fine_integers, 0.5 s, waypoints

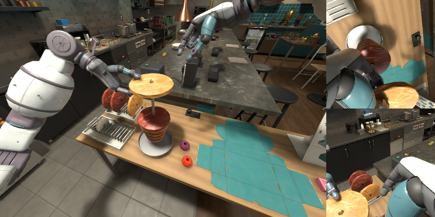R 665 -27 501, -25 52 -82, 91 42 0, 31, tips 21 23 153, 21 94 155, 9 54 93. L 625 153 402, -9 -100 -1, -4 -1 100, 17, tips 22 -40 152, 29 -77 155, 6 -76 155. Base. Head 6 41. Camera 222 8 623, 75 8 -66, 10 -99 0
66543,-2722,50082,-13899,-21851,-4363,3063,2141,2270,15314,2145,9360,15466,865,5385,9291,62467,15284,40238,15803,-957,-405,1675,2213,-3963,15222,2947,-7710,15470,585,-7647,15472,0,0,0,1012,7204

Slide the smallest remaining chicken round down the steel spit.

66584,-2741,50095,-13899,-21852,-4363,3053,2066,2238,15319,2154,9397,15450,859,5372,9231,62462,15276,40248,15754,-939,-404,4234,2108,-2686,15324,2931,-8856,15471,584,-8928,15467,-6,19,0,1031,7199
